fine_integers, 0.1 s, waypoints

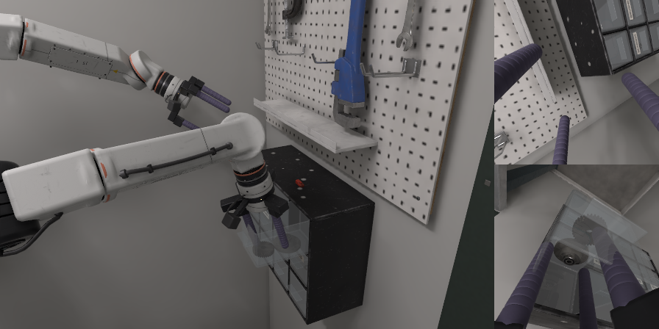R 876 -150 1103, 26 0 -96, -94 24 -26, 60. L 869 175 1292, 78 -33 -53, -53 11 -84, 116. Camera 622 -721 1553, 30 86 -41, 94 -35 -4
87640,-14973,110297,-18014,23018,-2415,5973,86895,17535,129158,-14184,19193,-11334,11600

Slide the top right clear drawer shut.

86100,-14753,115314,-18197,22023,-3190,3145,86839,17585,129184,-14110,19180,-11385,11600
